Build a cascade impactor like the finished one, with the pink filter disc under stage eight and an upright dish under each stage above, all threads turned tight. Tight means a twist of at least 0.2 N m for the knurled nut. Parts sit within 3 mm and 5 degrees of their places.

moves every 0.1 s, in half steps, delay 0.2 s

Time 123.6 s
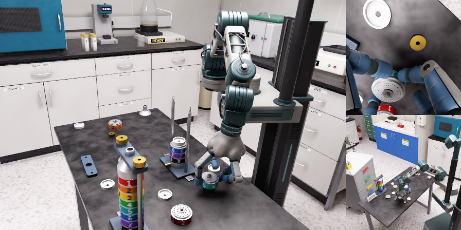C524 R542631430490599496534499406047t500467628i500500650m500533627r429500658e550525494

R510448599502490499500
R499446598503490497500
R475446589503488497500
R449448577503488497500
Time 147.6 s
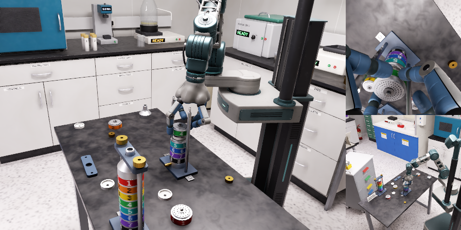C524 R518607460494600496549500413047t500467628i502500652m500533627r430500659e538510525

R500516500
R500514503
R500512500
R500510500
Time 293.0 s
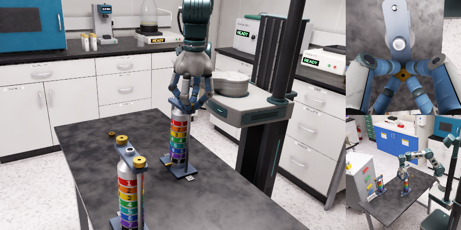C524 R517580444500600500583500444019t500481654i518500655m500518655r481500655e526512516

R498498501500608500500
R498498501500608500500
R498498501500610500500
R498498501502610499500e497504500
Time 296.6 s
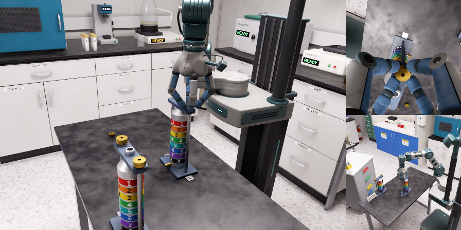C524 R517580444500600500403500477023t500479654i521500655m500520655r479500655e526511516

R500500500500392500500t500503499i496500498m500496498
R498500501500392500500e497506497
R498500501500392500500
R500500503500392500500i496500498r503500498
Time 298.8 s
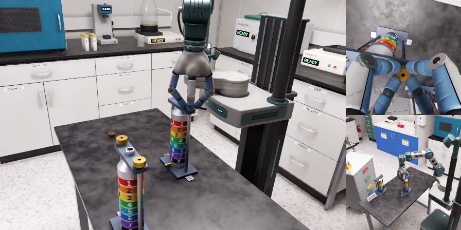C524 R517580444500600500483500401019t500481654i519500655m500518655r481500655e526511516

R500498503500554500500
R498498501500554500500
R498498501500556500500
R500498503500558500500
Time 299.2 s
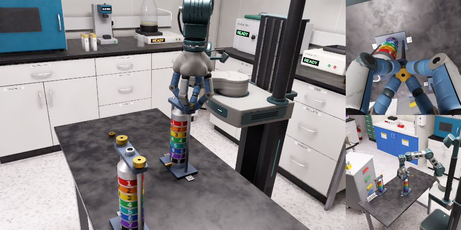C524 R517580444500600500446500416019t500481654i519500655m500518655r481500655e526512516

R500498503500574500500
R498498501500592500500
R500498500499602498500
R500498500499604498500
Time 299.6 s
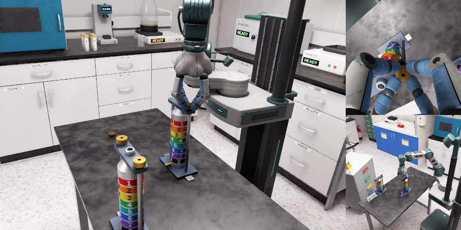C524 R517580444500600500413500451019t500481654i519500655m500518655r481500655e526511516

R500498500500604500500
R500498500500602500500
R500498500500602500500e500502503
R500498500500602500500
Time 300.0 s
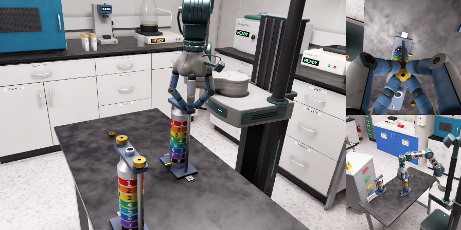C524 R517580444500600500403500526019t500481654i519500655m500518655r481500655e526510516

R500498500500602500500
R500498500500594500500
R500498500498560501500
hold
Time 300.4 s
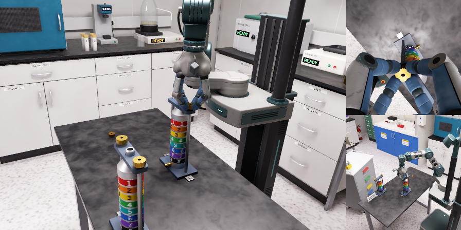C524 R517580444500600501447500585019t500480654i519500655m500518655r481500655e526510515

R500498500499504498500
Ri470499481m500470480r529499480
hold
hold
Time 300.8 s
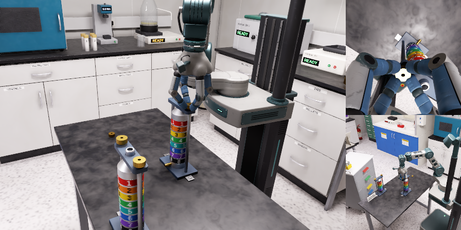C524 R517580444500600500463500593019t500480654i519500655m500518655r481500655e526510516

R500498500500496500500t500513493i477499487m500477486r523499486
R500498500500490500500t500505498i492500496m500492496r508500496
R500498500500478500500t500499500i501500500m500501500r499500500
R500498500500462500500
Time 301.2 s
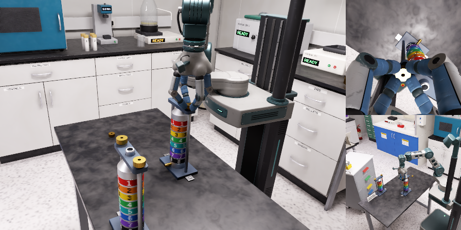C524 R517580444500600500461500592019t500480654i519500655m500518655r481500655e526510516

R500500500500432500500
R500500500500406500500
R500500500500394500500e500506503
R500500500500392500500i498500499m500498499r502500499
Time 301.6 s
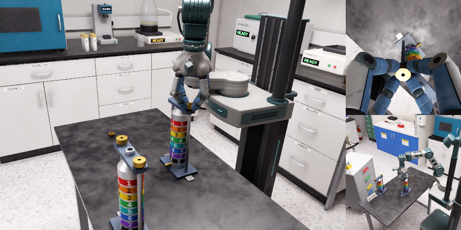C524 R517580444500600500429500571023t500478655i521500655m500521656r479500655e526510516

R498500501500392500500t500502499
R500500500500392500500m500497499
R500500500500392500500r503500499
R500500500500390500500i497500499
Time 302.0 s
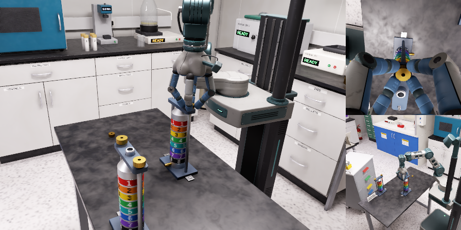C524 R517580444500600500400500498023t500479654i521500655m500520656r479500655e526511516

R500500500500390500500m500497499e498508501
R498500501500392500500t500502499i497500498
R498500501500392500500t500503499m500496498
R500500500500392500500i496500498
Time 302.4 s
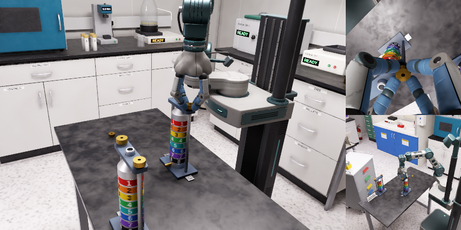C524 R517580444500600500432500427023t500479654i521500655m500520656r479500655e526512516

R500500500500392500500r503500498
R500500500500398500500
R500500500501436502500
R498500501501476502500i495500498
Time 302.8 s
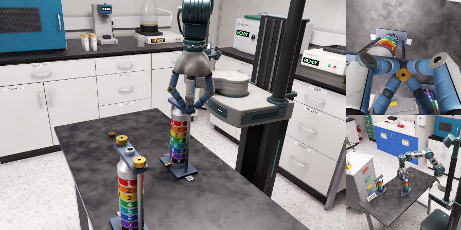C524 R517580444500600499505499400022t500479654i521500655m500520656r480500655e526511516

Rm500495498r504500499
hold
R498500501500502500500t500498502i497500500m500496499r501500500
R500500500500504500500t500507497i485500493m500484492r514500493
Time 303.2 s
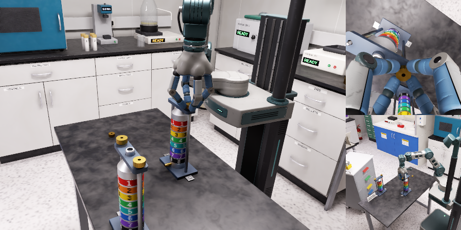C524 R517580444500600500525500403022t500479654i521500655m500520655r480500655e526511516

R498500501500508500500t500516492i473500484m500472483r526500484
R498500501500516500500t500519489i469500480m500469479r530500480
R500498503500530500500r529500481
R500498503500562500500t500517490
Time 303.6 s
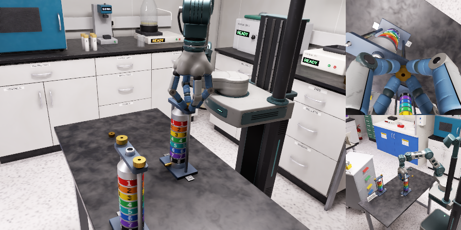C524 R517580444500600500520500402019t500480654i519500655m500518655r481500654e526511516

R498498501500592500500
R498498501500608500500e499504498
R498498501500612500500
R500498503500614500500
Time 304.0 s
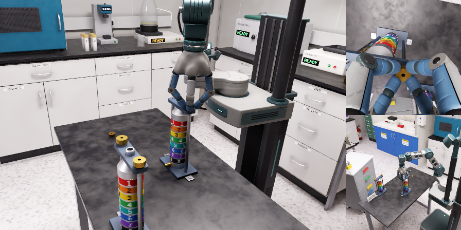C524 R517580444500600500470500405019t500481654i519500655m500518655r481500654e526511516

R501498502500612500500
R500498500500612500500
R500498500500612500500
R500498500500612500500
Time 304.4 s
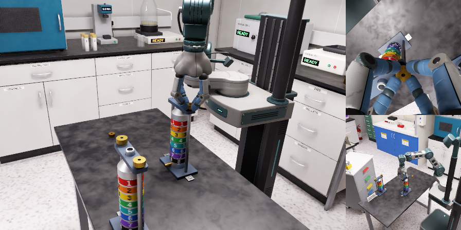C524 R517580444500600500409500458019t500481654i519500655m500518655r481500654e526511515

R500498500497610500500
R500498500498610501500e501504504
R500498500500612500500
R500498500500612500500
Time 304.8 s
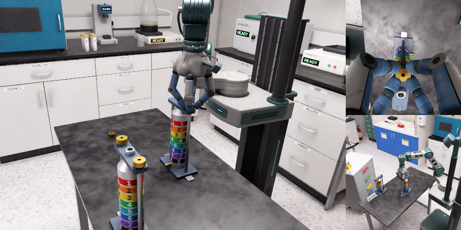C524 R517580444500600500408500538019t500481654i519500655m500518655r481500654e526511516

R500498500500604500500
R500498500500564500500
R500498500499524498500
hold
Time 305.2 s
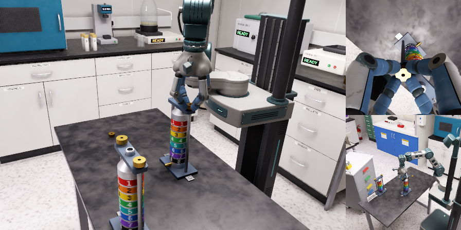C524 R517580444500600500460500592019t500481654i519500655m500518655r481500654e526511516

hold
R500498500500496500500t500513493i477500486m500477486r522500487
R500498500500490500500t500504498i492500496m500492496r508500496
R500498500500478500500t500499500i501500500m500501500r499500500
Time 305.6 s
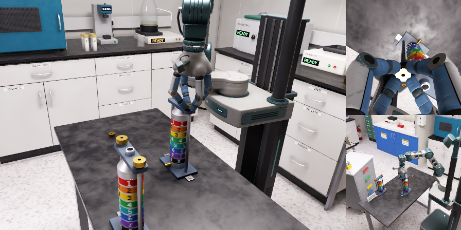C524 R517580444500600500464500593019t500481654i519500655m500518655r481500654e526511516

R500498500500462500500
R500498500500432500500
R500500500500406500500
R500500500500394500500i498500499m500498499r502500499
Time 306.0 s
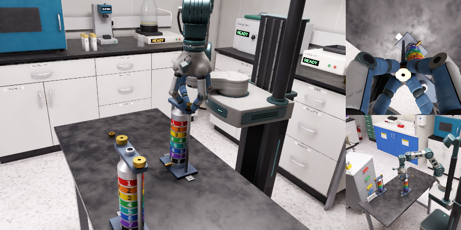C524 R517580444500600500444500583023t500479654i521500655m500521656r479500655e526511516

R500500500500392500500t500502499
R500500500500392500500m500497499
R500500500500392500500i497500499r503500499e500506503
R500500500500390500500t500502499
